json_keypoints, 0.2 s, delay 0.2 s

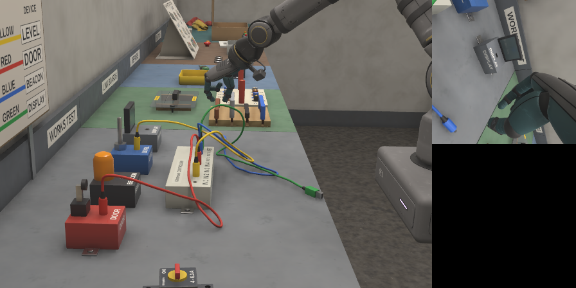R 507 -362 983, -1 -46 -89, 100 -2 0, 9, tips 13 24 104, 13 55 105, 5 37 62. Base. Camera 474 1023 1290, 3 -96 -29, -100 -3 1
{"arm": {"points": [508.3, -306.3, 1088.9, 492.3, -361.8, 982.7, 521.2, -362.4, 982.6], "thumb": [12.8, 24.1, 104.4], "index": [12.6, 54.6, 104.9], "middle": [5.3, 36.6, 62.2]}, "base": [0.0, 0.0, 0.000]}

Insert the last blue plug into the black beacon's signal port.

{"arm": {"points": [507.8, -306.4, 1078.2, 491.4, -362.7, 972.4, 520.6, -363.4, 972.3], "thumb": [12.9, 24.0, 104.4], "index": [12.4, 55.0, 104.9], "middle": [5.2, 36.5, 62.3]}}
